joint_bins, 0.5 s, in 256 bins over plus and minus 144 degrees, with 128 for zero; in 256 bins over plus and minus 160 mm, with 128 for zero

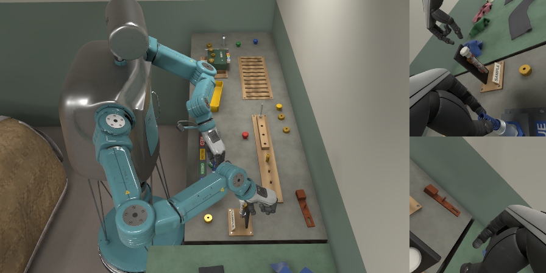R joints 75 74 -72 113 59 -61 44, 509 -360 167, -1 0 -100, 100 0 -1, 17, tips 15 25 124, 15 69 126, 6 44 74. L joints 67 7 -80 112 35 -77 45, 373 -122 125, 3 -3 -100, -61 79 -5, 2, tips 16 -34 124, 16 -57 125, 7 -45 62. Torso joints 304. Base. Camera 339 -998 1139, 0 71 -71, 100 -1 -1

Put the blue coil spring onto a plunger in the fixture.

128 128 128 128 128 128 128 44 128 128 128 128 128 128 128 128 128 127 128 127 127 127 129 128 0 128 128 128 128 128 128 128 128 128 128 128 128 128
